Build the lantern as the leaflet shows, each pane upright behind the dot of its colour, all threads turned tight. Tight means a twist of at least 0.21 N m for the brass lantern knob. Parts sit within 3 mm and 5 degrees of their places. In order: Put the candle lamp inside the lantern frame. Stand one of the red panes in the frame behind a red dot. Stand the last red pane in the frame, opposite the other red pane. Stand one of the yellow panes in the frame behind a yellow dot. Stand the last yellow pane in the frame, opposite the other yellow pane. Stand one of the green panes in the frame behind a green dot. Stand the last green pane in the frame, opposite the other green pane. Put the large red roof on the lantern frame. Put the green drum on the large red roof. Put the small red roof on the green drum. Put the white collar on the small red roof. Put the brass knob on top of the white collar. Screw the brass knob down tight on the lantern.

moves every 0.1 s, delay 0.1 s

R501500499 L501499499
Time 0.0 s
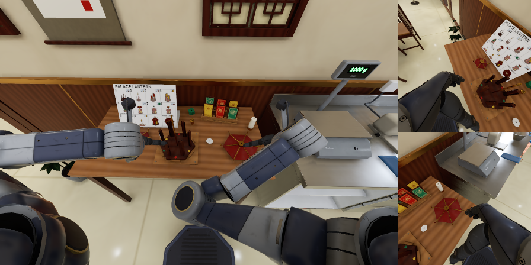C551 R558613328452580537588540527096t515488623i521606624m504606625r487607622l472604602e498600273 L455608325538579548592462488096t515512623i521394624m504394625r487393622l472396602e387556288

hold
L503501498500499498500
L505503497499498496500e501501500
L507505495497497494500e499500499
L509506494496495491500e499503498
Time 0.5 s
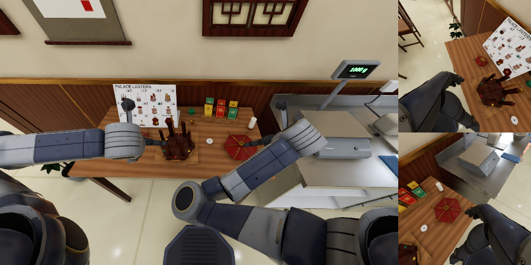C551 R558613328452580537588540527096t515488623i521606624m504606625r487607622l472604602e498600273 L457609324541578548590457492096t515512623i521394624m504394625r487393622l472396602e387557287

L513508493494493488500e498504498
L516509491493492485500e496504496
L518509490492490483500e497504495
L521509488490488480500e497505495
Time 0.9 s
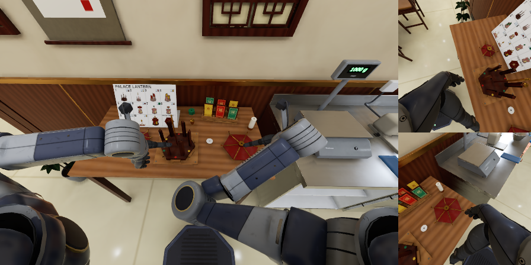C551 R558613328452580537588540527096t515488623i521606624m504606625r487607622l472604602e498600273 L464613321552572546578439508096t515512623i521394624m504394625r487393622l472396602e386558286

L524507487488485478500e496504495
L526505487487482476500e497504494
L529502488485480474500e496507493
L531498488482477472500e496510492
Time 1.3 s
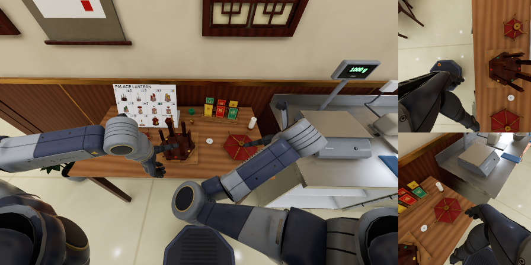C551 R558613328452580537588540527096t515488623i521606624m504606625r487607622l472604602e498600273 L475615316563560548546420539096t515512623i521394624m504394625r487393622l472396602e384560284

L532493490479474471500e496510492
L533488493477472470500e495507492
L532483497474469468500e496508490
L530477503471467467500e495511489
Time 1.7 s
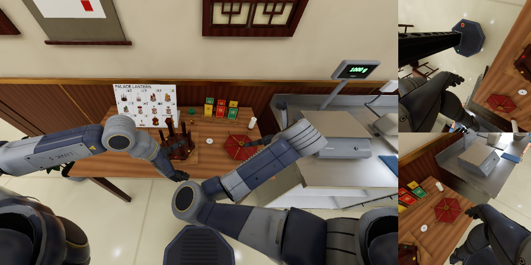C551 R558613328452580537588540527096t515488623i521606624m504606625r487607622l472604602e498600273 L489610314565549557486434573096t515512623i521394624m504394625r487393622l472396602e383564280

L527471509468465466500e497511490
L522467517465464465500e497512490
L516464525462463463500e495512488
L507463534460462461500e497514488
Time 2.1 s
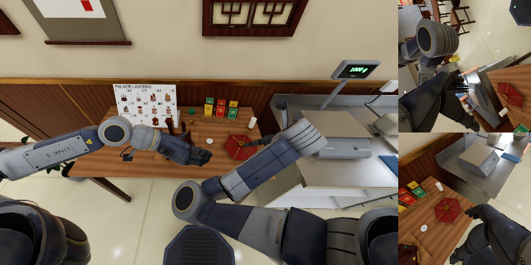C551 R558613328452580537588540527096t515488623i521606624m504606625r487607622l472604602e498600273 L498596321557551565425499566096t515512623i521394624m504394625r487393622l472396602e381567276

L496463543458462460500e496516487
L483465551459462458500e498517487
L471467557464463458500e497515487
L459472559472465462500
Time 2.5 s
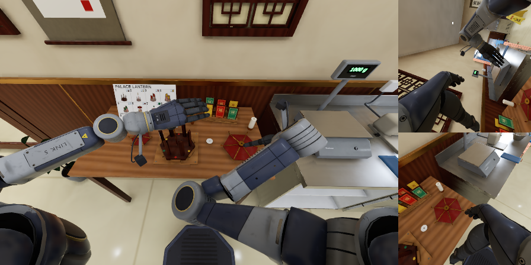C551 R558613328452580537588540527096t515488623i521606624m504606625r487607622l472604602e498600273 L491581343554556563429570498096t515512623i521394624m504394625r487393622l472396602e379573271

L450478557480467469500
L445483551486469476500e500514491
L442490545488471482500e501513493
L440498539488473486500e500511493
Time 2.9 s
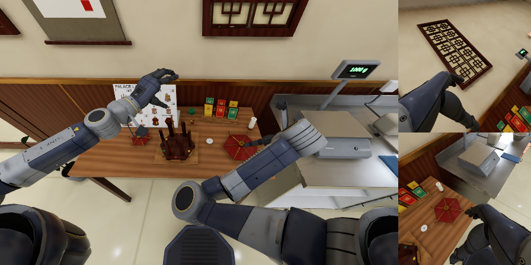C551 R558613328452580537588540527096t515488623i521606624m504606625r487607622l472604602e498600273 L467574367544555572472584453096t515512623i521394624m504394625r487393622l472396602e379578267

L440506531486475487500e502512494
L441513524484477488500e502513494
L445520516481480489500e502512494
L452525508480483488500e502511494
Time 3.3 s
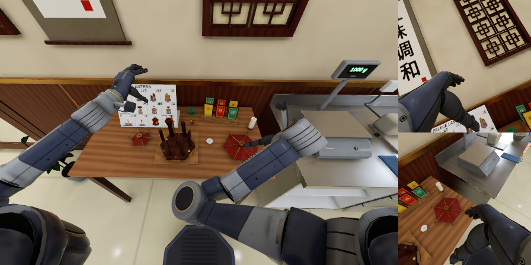C551 R558613328452580537588540527096t515488623i521606624m504606625r487607622l472604602e498600273 L441581378530566569507571430096t515512623i521394624m504394625r487393622l472396602e380582263

L460527501479486488500e502510495
L467528495478490489500e502509495
L473527491479493489500e502508496
L478525488480496490500e502507496
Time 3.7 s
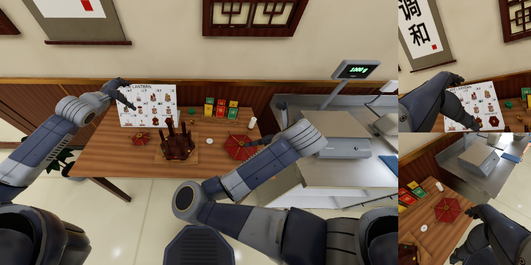C551 R558613328452580537588540527096t515488623i521606624m504606625r487607622l472604602e498600273 L425594376533580550530541414096t515512623i521394624m504394625r487393622l472396602e381587261

L483520485481500490500e501505496
L487515483482503491500e501503498
L491510481484505491500e501503499
L496504481487508491500e501503499
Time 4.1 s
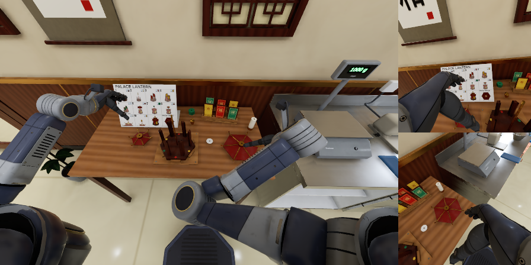C551 R558613328452580537588540527096t515488623i521606624m504606625r487607622l472604602e498600273 L419602369547584526531512406096t515512623i521394624m504394625r487393622l472396602e381589259

L499499481490510490500
L501495481492511490500
L503492481494511490500
L504489481496512490500
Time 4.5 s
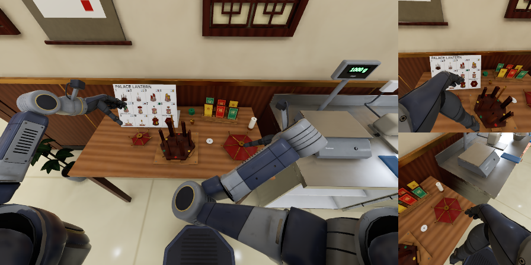C551 R558613328452580537588540527096t515488623i521606624m504606625r487607622l472604602e498600273 L419600360562578507516496401096t515512623i521394624m504394625r487393622l472396602e381589258

L503487482498512491500
L503486484500511491500
L503486485501510492500
L503486486502509492500e500500499
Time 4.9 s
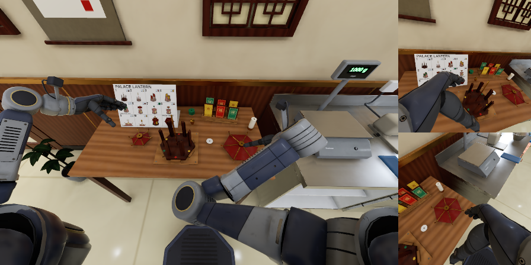C551 R558613328452580537588540527096t515488623i521606624m504606625r487607622l472604602e498600273 L421594353572569495499494400096t515512623i521394624m504394625r487393622l472396602e382591258

L502487487502508493500e499499499
L501488489502507495500e500500501
L501490492502506496500e500500501
L502493494502504497500e500500501
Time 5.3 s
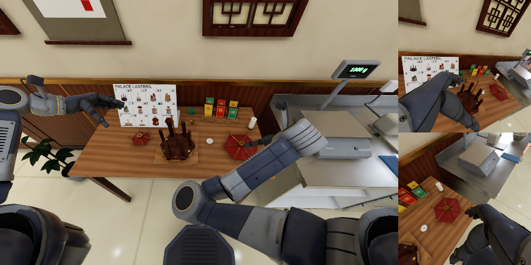C551 R558613328452580537588540527096t515488623i521606624m504606625r487607622l472604602e498600273 L421589348577563489488498401096t515512623i521394624m504394625r487393622l472396602e382591257

L502495495501503498500
L501496496
L501498498
hold
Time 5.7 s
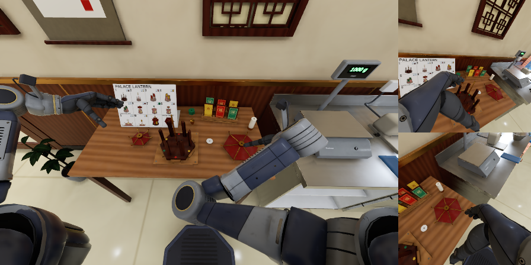C551 R558613328452580537588540527096t515488623i521606624m504606625r487607622l472604602e498600273 L421588347578562488485499401096t515512623i521394624m504394625r487393622l472396602e382591257

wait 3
L502499498
L502498498501500500500
hold
hold
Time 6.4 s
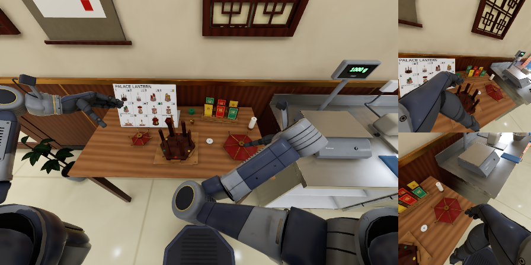C551 R558613328452580537588540527096t515488623i521606624m504606625r487607622l472604602e498600273 L421587347578562488485500401096t515512623i521394624m504394625r487393622l472396602e382591257

hold
R501499499
R501498501501500500500
R502495504503499500500
R503491509504498499500
R504487513506497499500e506501509
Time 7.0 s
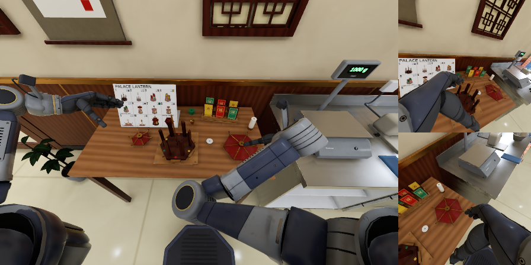C551 R558611330452579539587539529096t515488623i521606624m504606625r487607622l472604602e499599275 L421587347578562488485500401096t515512623i521394624m504394625r487393622l472396602e382591257

R505483518508496498500e509503511
R507478521510496497500e511502514 L502500499
R507473523512495496500e512501516
R508469525513494495500e515501518
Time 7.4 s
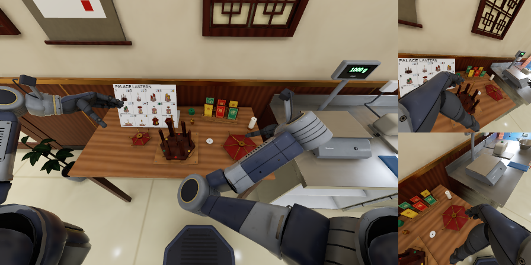C551 R560603339453576546587531538096t515488623i521606624m504606625r487607622l472604602e503600281 L421588347578562488485500401096t515512623i521394624m504394625r487393622l472396602e382591257

R509465527514493494500e518501520
R509461527515492493500e521501521
R509457526516491491500e524502522
R509455525516491489500e527502522
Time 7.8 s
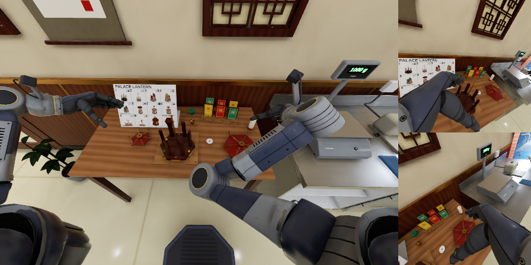C551 R563587351455570555584512553096t515488623i521606624m504606625r487607622l472604602e513601291 L421588347578562488485500401096t515512623i521394624m504394625r487393622l472396602e382591257

R508453523516490488500e530502522
R507453521515490486500e534501521
R506455519514489484500e538502519
R504458517513488483500e541502516
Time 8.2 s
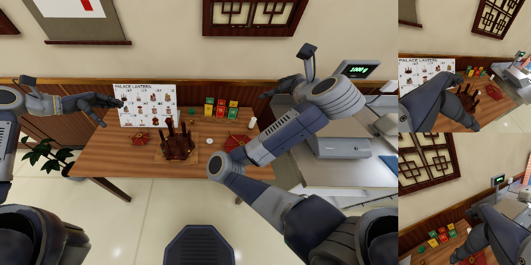C551 R567566362460566564574483565096t515488623i521606624m504606625r487607622l472604602e528600300 L421587347578562488485500401096t515512623i521394624m504394625r487393622l472396602e382591257

R503462514511488482500e544502514
R501469512509488480500e547502510
R500476511506488480500e549502507
R499484510504487480500e551501503
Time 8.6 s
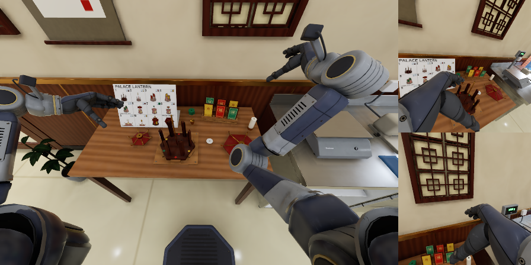C551 R567551369467568566551454573096t515488623i521606624m504606625r487607622l472604602e548601305 L421588347578562488485500401096t515512623i521394624m504394625r487393622l472396602e382591257

R500493509501487481500e551500499
R501502508498487482500e552500495
R501509506496486484500e552499491
R499515503495485488500e551498486
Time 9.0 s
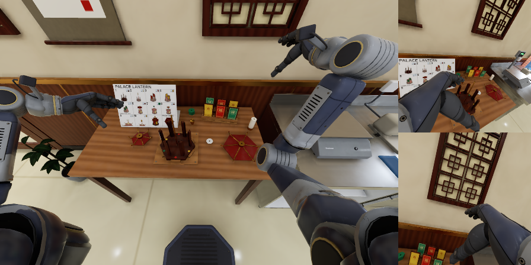C551 R567550373476577559521444580096t515488623i521606624m504606625r487607622l472604602e571600303 L421588347578562488485500401096t515512623i521394624m504394625r487393622l472396602e382591257

R497519500493484493500e548497483
R497522496491483498500e545496480
R499525491490484501500e542495478
R502527488489486503500e539495475
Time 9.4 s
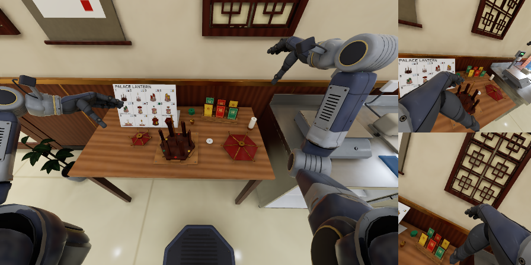C551 R565560372471585543495454589096t515488623i521606624m504606625r487607622l472604602e591598295 L421588347578562488485500401096t515512623i521394624m504394625r487393622l472396602e381591257

R504528485488488506500e535495474
R508528483487490508500e533494472
R511527481486492509500e530494471
R513524480486494510500e526494471
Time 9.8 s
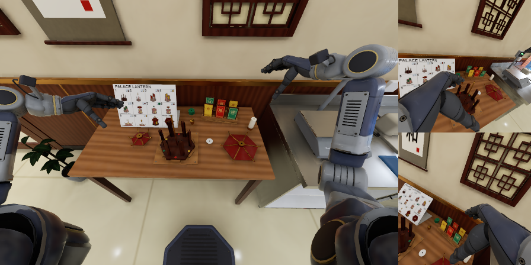C551 R567572365458588520483470594096t515488623i521606624m504606625r487607622l472604602e605596282 L421588347578562488485500401096t515512623i521394624m504394625r487393622l472396602e381591257

R513521479487496511500e523494471
R514519479488497512500e520495472
R515517480489499512500e516496473
R515514482490500512500e514495475
